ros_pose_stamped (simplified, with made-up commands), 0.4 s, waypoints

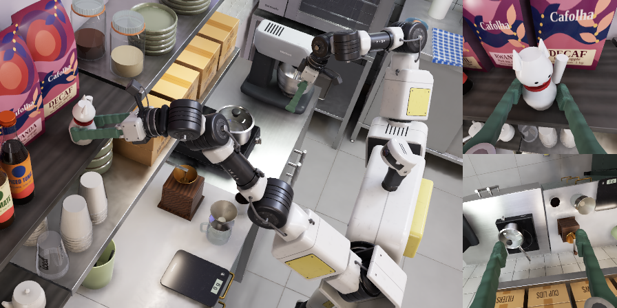R 399 -292 601, 17 1 -99, 0 100 1, 124. L 760 477 929, 90 18 -41, 6 -95 -29, 60. Camera 224 1296 1923, 15 -67 -73, -92 -37 15
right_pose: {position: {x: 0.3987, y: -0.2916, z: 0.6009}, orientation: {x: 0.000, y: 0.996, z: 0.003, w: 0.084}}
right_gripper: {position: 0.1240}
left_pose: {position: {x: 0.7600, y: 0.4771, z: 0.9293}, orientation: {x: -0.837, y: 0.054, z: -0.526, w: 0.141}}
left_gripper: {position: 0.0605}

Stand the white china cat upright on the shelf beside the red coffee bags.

right_pose: {position: {x: 0.3980, y: -0.2915, z: 0.6018}, orientation: {x: 0.000, y: 0.996, z: 0.003, w: 0.084}}
left_pose: {position: {x: 0.7651, y: 0.4787, z: 0.9238}, orientation: {x: -0.838, y: 0.054, z: -0.525, w: 0.140}}
left_gripper: {position: 0.0541}
